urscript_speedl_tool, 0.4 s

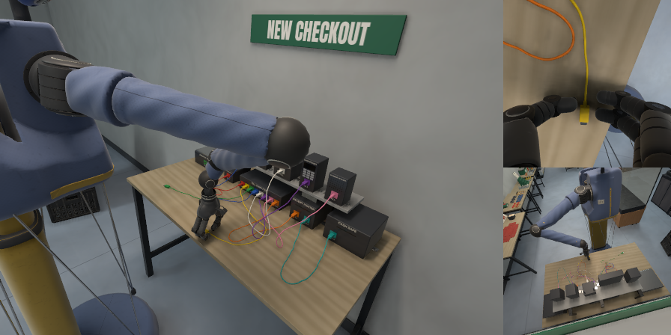R -134 773 897, 1 100 0, -54 1 -84, 28, tips 0 -27 158, 15 24 160, -15 24 160. Base. Camera 787, 3 45 89, 100 -6 0

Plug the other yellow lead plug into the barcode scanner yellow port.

speedl(in_tool([-0.001, -0.003, 0.028, 0.00, 0.00, 0.00]), a=5)
rq_move(223)
set_thumb([0.000, 0.012, -0.006])
set_index([0.000, -0.011, -0.004])
set_middle([0.000, -0.012, -0.004])
set_base([0.000, 0.000, 0.000])
